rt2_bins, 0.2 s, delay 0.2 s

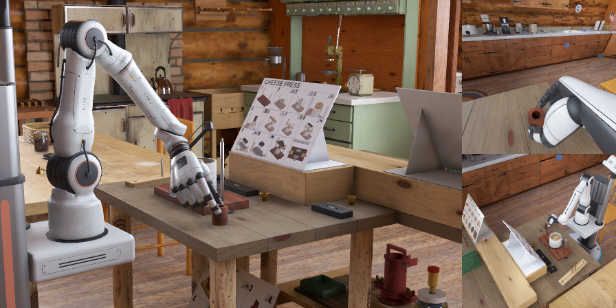R 433 -150 49, 41 -38 -83, -67 -74 0, 25, tips 22 34 176, 22 99 177, 9 61 103, -14 57 92, -30 56 83. Base. Camera -691 -1715 567, 59 79 -18, 80 -60 0

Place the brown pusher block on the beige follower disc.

0 128 128 128 128 128 128 243 128 134 126 128 123 126 128 128 126 128 128 126 128 128 127 128 128 128
